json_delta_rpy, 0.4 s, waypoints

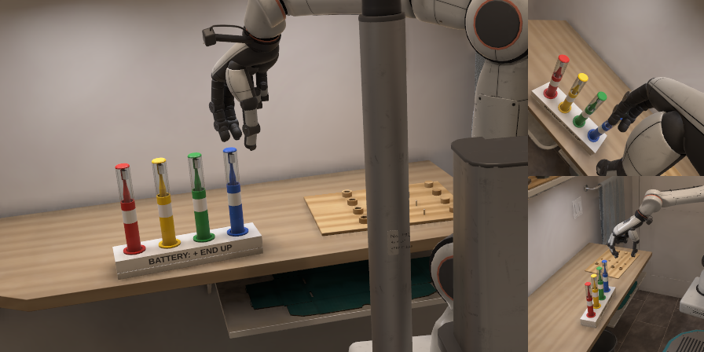R 433 335 279, 0 0 -100, 91 42 0, 60, tips 21 26 177, 34 107 178, 9 107 178, -14 57 93, -30 56 84. Camera -914 320 639, 95 -2 -31, -4 -100 -8

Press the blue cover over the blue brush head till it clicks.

{"done": true}
